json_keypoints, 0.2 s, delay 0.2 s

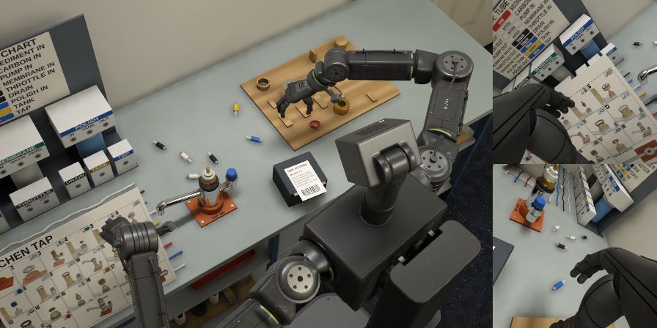R 495 -209 170, 0 1 -100, 59 81 1, 60, tips 13 3 105, 20 76 105, 6 75 106, -9 34 56, -18 33 50. L 394 410 301, 0 0 -100, -100 0 0, 81, tips 13 10 103, 18 -89 104, 3 -90 105, -11 -90 102, -24 -88 86. Base. Camera -263 628 1597, 42 -36 -83, -65 -76 1
{"right": {"points": [494.7, -210.4, 289.7, 471.4, -241.9, 169.4, 518.4, -177.0, 170.0], "thumb": [12.8, 2.8, 104.6], "index": [20.2, 75.6, 105.5], "middle": [5.7, 75.5, 105.6], "ring": [-8.7, 33.7, 55.8], "little": [-18.2, 32.7, 50.0]}, "left": {"points": [394.2, 409.9, 421.3, 343.7, 409.6, 301.3, 444.3, 409.5, 301.2], "thumb": [12.6, 10.4, 103.3], "index": [17.7, -89.1, 104.2], "middle": [3.3, -89.5, 105.2], "ring": [-10.6, -90.1, 102.1], "little": [-23.6, -87.9, 85.7]}, "base": [0.0, 0.0, 0.000]}

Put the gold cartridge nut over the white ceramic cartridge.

{"right": {"points": [495.3, -351.1, 239.7, 477.0, -386.9, 119.7, 513.5, -315.3, 119.6], "thumb": [12.8, 2.7, 104.6], "index": [20.2, 75.8, 105.5], "middle": [5.7, 75.6, 105.7], "ring": [-8.7, 33.8, 55.8], "little": [-18.0, 32.6, 50.1]}, "left": {"points": [394.4, 410.0, 421.3, 343.9, 409.7, 301.4, 444.5, 409.6, 301.2]}, "base": [0.0, 0.1, 0.000]}
